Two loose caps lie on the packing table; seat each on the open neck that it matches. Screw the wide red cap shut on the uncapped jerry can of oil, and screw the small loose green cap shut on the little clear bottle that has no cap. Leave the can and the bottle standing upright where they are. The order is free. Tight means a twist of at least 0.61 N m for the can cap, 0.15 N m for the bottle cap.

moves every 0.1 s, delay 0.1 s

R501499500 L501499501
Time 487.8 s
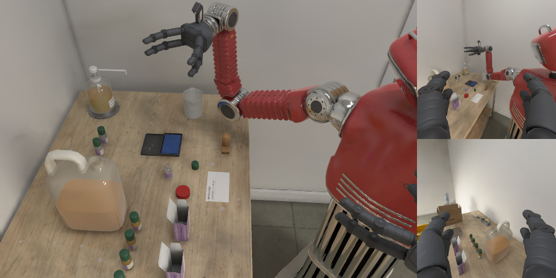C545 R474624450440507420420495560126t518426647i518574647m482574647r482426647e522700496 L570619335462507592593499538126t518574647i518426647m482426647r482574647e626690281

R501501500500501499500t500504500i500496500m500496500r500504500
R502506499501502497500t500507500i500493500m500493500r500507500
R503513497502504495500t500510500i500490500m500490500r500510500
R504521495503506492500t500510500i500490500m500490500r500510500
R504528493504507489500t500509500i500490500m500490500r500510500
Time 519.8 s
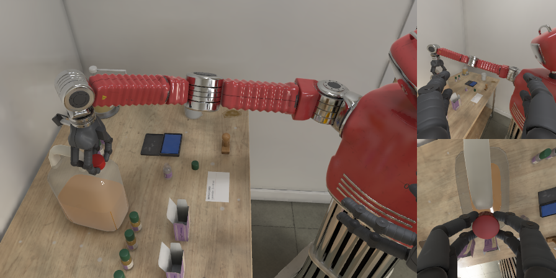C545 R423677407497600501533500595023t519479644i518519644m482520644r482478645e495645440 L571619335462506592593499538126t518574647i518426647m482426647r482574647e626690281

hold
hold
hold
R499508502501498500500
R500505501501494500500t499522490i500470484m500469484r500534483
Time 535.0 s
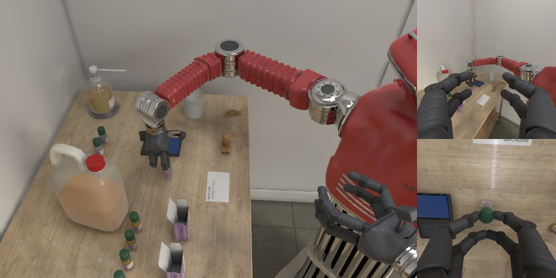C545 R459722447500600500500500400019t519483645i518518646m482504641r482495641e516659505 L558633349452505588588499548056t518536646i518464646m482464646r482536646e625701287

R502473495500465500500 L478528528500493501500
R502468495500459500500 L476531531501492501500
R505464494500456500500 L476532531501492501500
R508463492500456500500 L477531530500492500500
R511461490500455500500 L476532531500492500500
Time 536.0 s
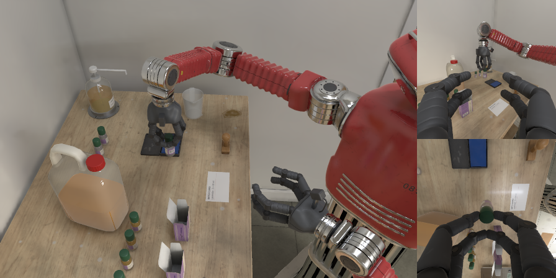C545 R469686435499600500600501503019t519483645i518518646m482504641r482495641e512657500 L532667380429502571571500571056t518536646i518464646m482464646r482536646e624723309

R529481477500456499500 L477533529500492501500e503522540
R531487475500456500500 L478533528500492501500e504521541
R533491474500455500500e491497487 L476532529500492500500
R532494474500457499500e491497487 L474525527501493500500
R529496476500460499500e491498486 L473519526500495501500
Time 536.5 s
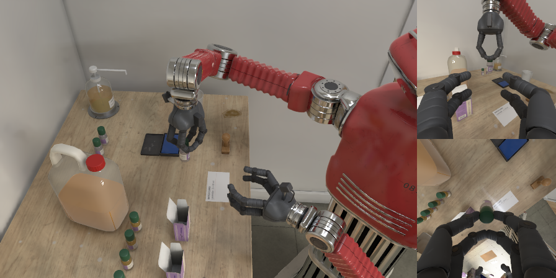C545 R484678423499600501570500571019t519483645i518518646m482504641r482495641e507655493 L519684393420501560560500580056t518536646i518464646m482464646r482536646e624734331

R525498479500464499500e491499486 L473513524500496500500
R519497484499474499500e494498489 L478506518e484495511
R514497489499485500500 L484501513e485492499
R508498493500495500500 L491499506e491494497
hold
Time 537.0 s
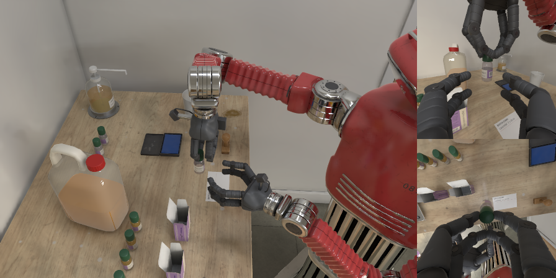C545 R497677413499600500520500598019t519483645i518518646m482504641r482495641e503654486 L506690405417500555555500583056t518536646i518464646m482464646r482536646e618733341

L500499501
hold
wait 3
L502498500
hold
hold
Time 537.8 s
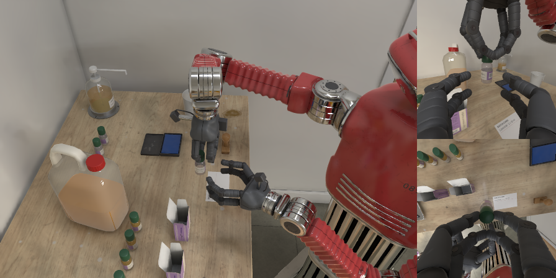C545 R497677412500600500521500598019t519483645i518518646m482504641r482495641e503654485 L505690405417500555555500583056t518536646i518464646m482464646r482536646e617733341

hold
L499499502e498498497
L496499504e495496496
L492499506e492495499
L489498508e489493499
L486498510e486489496
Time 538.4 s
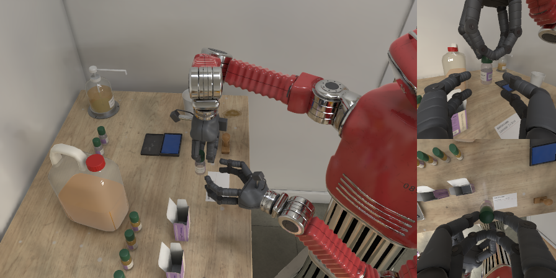C545 R497677412500600500521500598019t519483645i518518646m482504641r482495641e503654485 L504690406417500556556500583056t518536646i518464646m482464646r482536646e615731340

L485498511t500499500i500502500m500502500r500498500e484487495
L486498510t500495500i500505500m500505500r500495500e485487495
L488498509t500492500i500508500m500508500r500492500e487488496
L492498507t500489500i500511500m500511500r500489500e491492498
L496499505t500489500i500512500m500512500r500488500
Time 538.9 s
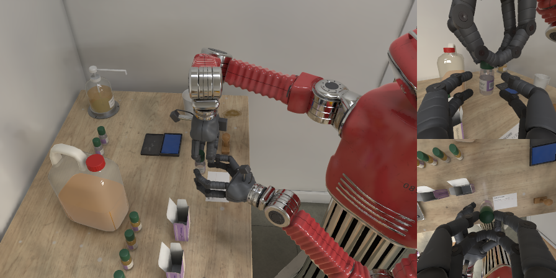C545 R497677412500600500521500598019t519483645i518518646m482504641r482495641e503654486 L496690411417500556556500583048t518532646i518468646m482468646r482532646e606725338

Ri500452467 L498499502t500489500i500512500m500512500r500488500
Lt500497500i500502500m500502500r500498500
Lt500491497i500515495m500515495r500485495
Lt500477489i500533483m500533483r500467483
Lt500466481i500547469m500547469r500454469
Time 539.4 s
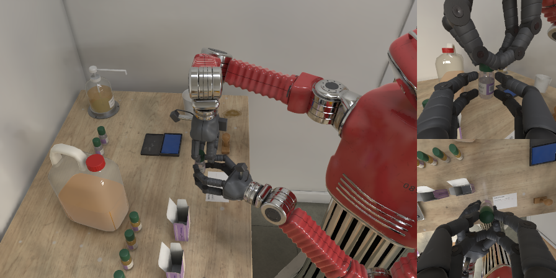C545 R497677412500600500521500598019t519483645i518518646m482504641r482495641e503654485 L494690413417500556556500583026t518521646i518479647m482479647r482521646e605724338

Lm500545470r500455470
Li500544471r500456471
Lm500544471r500457472
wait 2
R500498499500510500500
R500498497500521500500e500495500 Le500500500
R499499496500530500500
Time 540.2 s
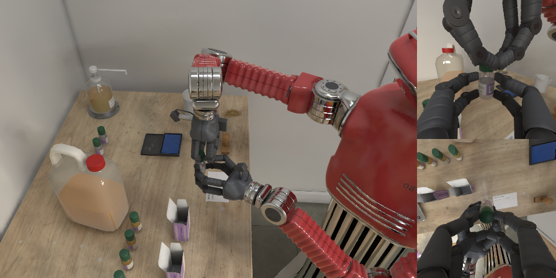C545 R497677412500600500526500597019t519483645i518518646m482504641r482495641e503654485 L494689413417500556556500583022t518519645i518481645m482481645r482518645e605724339

R498499495500536500500
R497499495500540500500
R496498496500540501500
R496498497500540501500
R495498498499540500500e501496500
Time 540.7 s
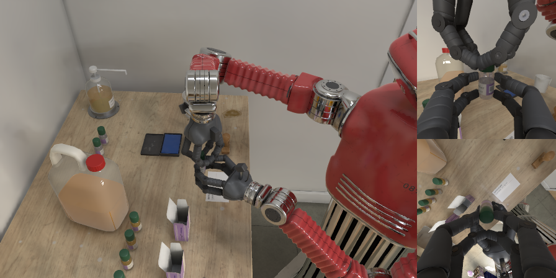C545 R495677410500600501581500559019t519483645i518518646m482504641r482495641e502652483 L494690413417500556556500583022t518518645i518481645m482481645r482518645e605724338

R494499498499540500500
R495498499500539500500
R496498500500531500500
R497499500500522500500
R498499501500519500500
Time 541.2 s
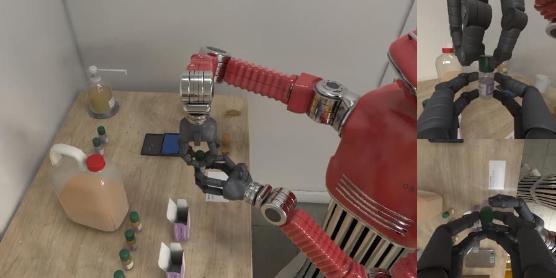C545 R492677409500600500600500493019t518483645i518518646m482504641r482495641e502651483 L494689412417500556556499583022t518518645i518481645m482481645r482518645e605724338

R498499501500519500500
R498498501500519500500
R498498501500519500500
R498499501500519500500 L500499501t500470484i500545470m500545470r500458474
R498499501500518500500
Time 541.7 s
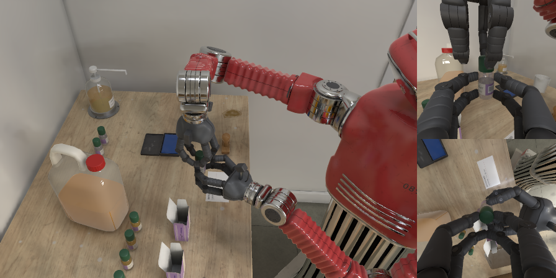C545 R491677409500600500593500463019t518483645i518518646m482504641r482495641e502651483 L494689413417500556556499583021t518518644i518480645m482481646r482518644e605724338

R499498501500511500500
hold
hold
Lt500477490i500537480m500536480r500467483
Lt500492497i500514495m500514495r500488496
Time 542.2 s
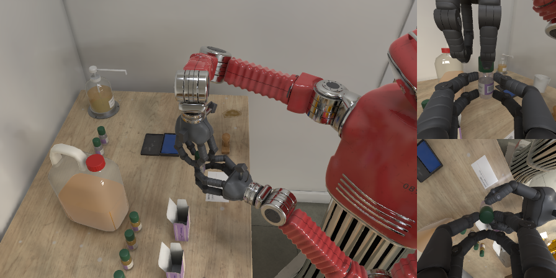C545 R490677410500600500584500445019t517483645i518518646m482504641r482495641e502651483 L494689412417500556556499583021t518517644i518480646m482481645r482518644e605723337

Lt500501500i500501500m500500501r500500501
Li500500499m500500499r500501500
Lt500501500i500501499m500501499
Ri499452466 Lt500501500i500501499m500501499r500501500
Lt500503500i500499500m500499500r500502500
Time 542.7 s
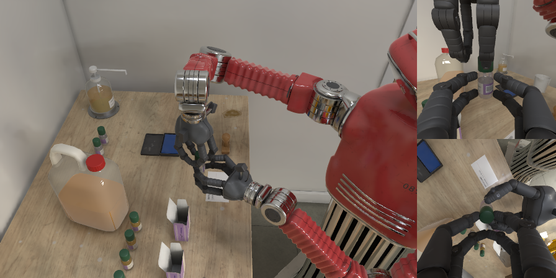C545 R490677409500600500583500445019t518483645i518518646m482504641r482495641e502651483 L494690413417500556556500583026t518519644i518477646m482478647r482520645e605724338

Lt500508501i500494500m500493500r500508501
Lt500513502i500488500m500487500r500514501
Lt500513502i500488500m500487500r500514501
hold
Lm500496500r500504500
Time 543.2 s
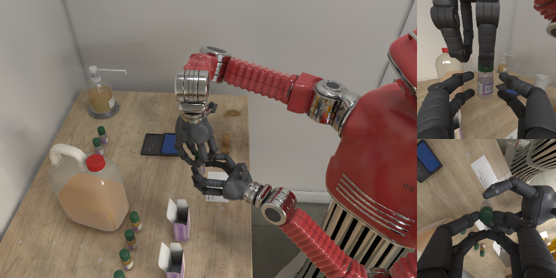C545 R490677409500600500583500445019t519483645i518518646m482504641r482495641e502651483 L494690413417500556556500583048t518532646i518468646m482468646r482532646e605724338

hold
hold
hold
L505499498
L509499495
L516499489
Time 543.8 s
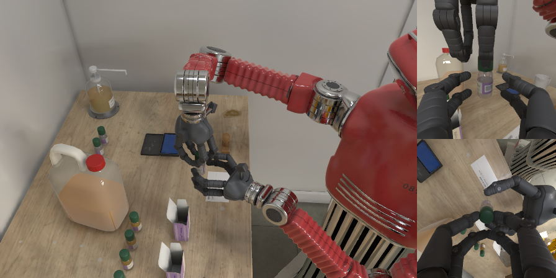C545 R490677409500600500583500445019t519483645i518518646m482504641r482495641e502651483 L495690412417500556556500583055t518535647i518464646m482464646r482536646e605724338

R501499501500499500500 L522498485
R499499503500495500500 L529496482
R497499506500488501500 L533494479
R494500510500478501500 L536491477
R493500513500469500500 L536489477500500501500
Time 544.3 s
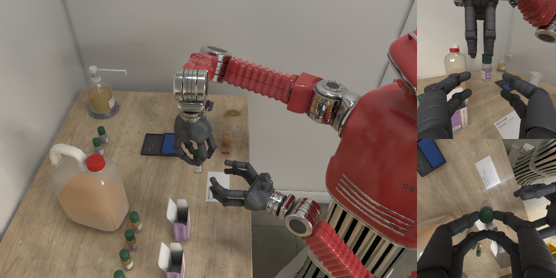C545 R489677411500600500590500456019t519483645i518518646m482504641r482495641e502652484 L510688402417500555555500583055t518535647i518464646m482464646r482536646e615729330

R491500516500462500500e507499512 L533489479
R490500520500457500500 L528490482
R488500524500458500500 L520492488
R485501527500458500500 L513495492
R484503528500458500500
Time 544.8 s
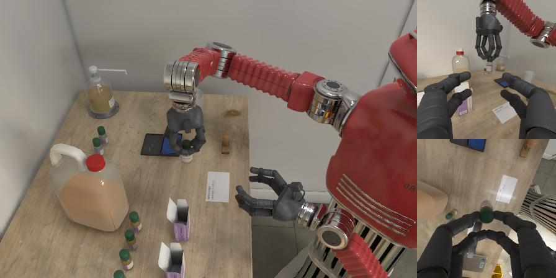C545 R483678422500600500596500529019t519483645i518518646m482504641r482495641e506653491 L525684393417500555555500583055t518535647i518464646m482464646r482536646e626731320

R485506527500458501500 L502498499
R486509527500458501500
R487511526500458500500t500533481i499452466
R487515525500457500500 L500499501
R487520524500456501500
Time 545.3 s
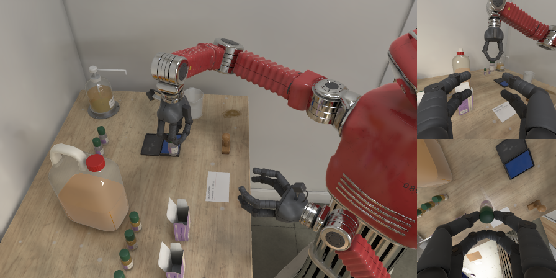C545 R474683436500600500546500589019t519483645i518518646m482504641r482495641e512655501 L526683392417500555555500583055t518535647i518464646m482464646r482536646e627731319

R489524521500457501500
R491527518501457500500
R492528516500456500500
R492529515500455500500i499452466
R493529512500456500500
